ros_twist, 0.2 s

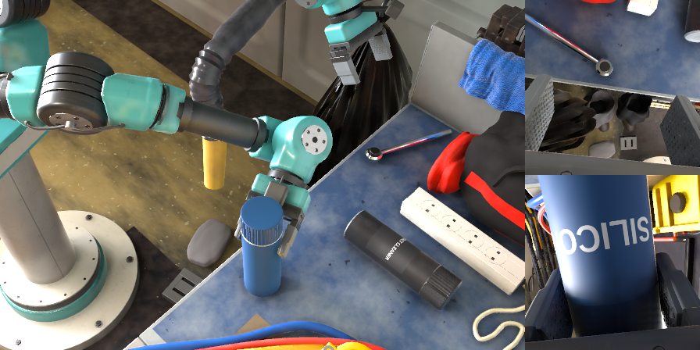R 802 -82 944, 4 -91 -41, 100 4 0, 67. L 827 325 1028, 56 -18 -81, -30 -95 0, 94. Camera 1028 -555 1762, -27 57 -78, 89 45 1

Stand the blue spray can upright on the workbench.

right_twist: {linear: {x: 0.000, y: -0.001, z: -0.019}, angular: {x: 0.00, y: 0.00, z: 0.00}}
right_gripper: {position: 0.057}
left_twist: {linear: {x: 0.000, y: 0.000, z: 0.000}, angular: {x: 0.00, y: 0.00, z: 0.00}}
left_gripper: {position: 0.094}
